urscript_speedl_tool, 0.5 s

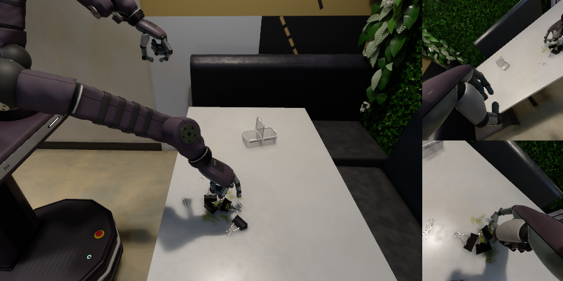R 4 582 545, -12 99 0, 99 12 -4, 0, tips 35 89 106, 29 117 140, 6 32 67, -9 29 61, -21 30 56. L -206 314 957, 0 100 0, -100 0 4, 8, tips 16 -25 121, 16 -60 123, 7 -35 80, -9 -32 70, -22 -32 63. Camera 634, -1 57 82, 100 1 0

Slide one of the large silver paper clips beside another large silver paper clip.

speedl(in_tool([0.000, 0.005, 0.047, 0.00, 0.00, 0.00]), a=5) # right
rq_move(255) # right
set_thumb([0.000, 0.000, 0.000]) # right
set_index([0.000, 0.000, 0.000]) # right
set_middle([0.000, 0.000, 0.000]) # right
set_ring([0.000, 0.000, 0.000]) # right
set_little([0.000, 0.000, 0.000]) # right
speedl(in_tool([0.000, 0.001, 0.000, 0.00, 0.00, 0.00]), a=5) # left
rq_move(238) # left
set_thumb([0.000, 0.000, 0.000]) # left
set_index([0.000, 0.000, 0.000]) # left
set_middle([0.000, 0.000, 0.000]) # left
set_ring([0.000, 0.000, 0.000]) # left
set_little([0.000, 0.000, 0.000]) # left
